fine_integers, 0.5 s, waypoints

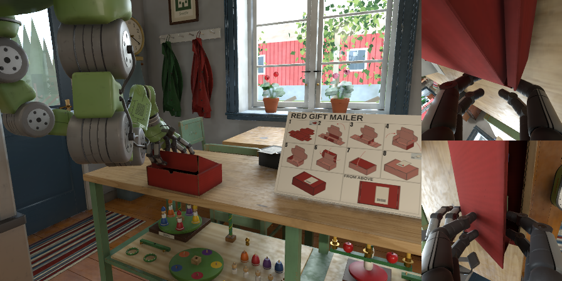R 555 39 110, 40 -1 -92, -92 3 -40, 50, tips 18 -33 146, 18 33 146, -18 33 146, -18 -33 146. L 699 51 55, 26 -54 -80, 19 84 -50, 26, tips 18 21 147, 18 -21 147, -18 -22 146, -18 21 146. Base. Camera -306 -697 403, 83 52 -21, 52 -85 -3
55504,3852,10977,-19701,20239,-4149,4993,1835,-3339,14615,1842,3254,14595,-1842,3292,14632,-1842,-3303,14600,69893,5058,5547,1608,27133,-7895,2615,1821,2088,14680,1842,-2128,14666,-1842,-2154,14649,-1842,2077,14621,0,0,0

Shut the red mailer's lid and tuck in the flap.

53737,3900,10631,-20612,21210,-2506,4305,1834,-3477,14636,1842,3379,14612,-1842,3422,14657,-1842,-3397,14614,69902,5031,5574,1612,27124,-7894,2647,1819,2093,14678,1842,-2126,14667,-1842,-2220,14630,-1842,2083,14617,0,-1,0
